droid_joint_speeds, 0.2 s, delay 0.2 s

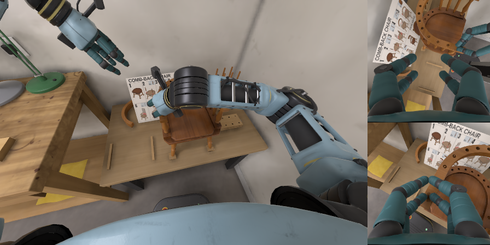R joints 74 27 -68 128 50 -89 148, 437 33 398, 57 37 -73, 55 -84 0, 0, tips 19 -7 132, 19 7 132, -19 9 131, -19 -11 131. L joints 96 43 -63 87 104 -94 71, 525 141 514, 17 -45 -88, -93 -37 0, 42, tips 18 29 131, 19 -29 131, -19 -29 131, -19 29 131. Torso joints 625. Base. Head -8 54. Camera 126 -9 715, 58 -8 -81, -14 -99 0

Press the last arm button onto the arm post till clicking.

[-0.05, 0.02, -0.04, 0.00, -0.06, 0.04, -0.01, 1.00, 0.000, 0.014, -0.006, 0.000, -0.019, -0.010, 0.000, -0.007, -0.008, 0.000, 0.004, -0.008, 0.00, -0.01, 0.00, -0.02, 0.00, 0.00, -0.01, 0.62, 0.000, 0.000, 0.000, 0.000, 0.000, 0.000, 0.000, 0.000, 0.000, 0.000, 0.000, 0.000, -0.001, 0.000, 0.000, 0.00, 0.00, 0.00]
